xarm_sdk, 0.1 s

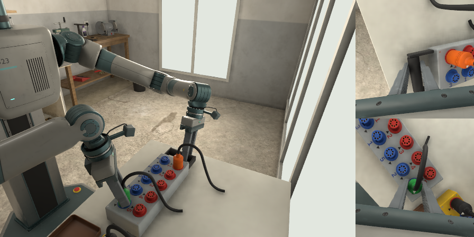R 642 -79 82, 18 19 -97, 72 -69 0, 34. L 676 234 30, 1 -32 -95, 2 -95 32, 30. Camera 993 -405 587, -43 77 -48, 86 51 3
right.set_servo_cartesian([641.6, -79.5, 82.3, -179.9, -14.8, 46.3])
right.set_gripper_position(225)
left.set_servo_cartesian([676.3, 234.2, 30.2, 161.6, -0.1, 1.3])
left.set_gripper_position(196)

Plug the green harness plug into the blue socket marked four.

right.set_servo_cartesian([641.7, -79.8, 82.8, -180.0, -14.7, 46.3])
right.set_gripper_position(159)
left.set_servo_cartesian([676.4, 234.0, 29.9, 161.6, 0.1, 1.3])
left.set_gripper_position(2)
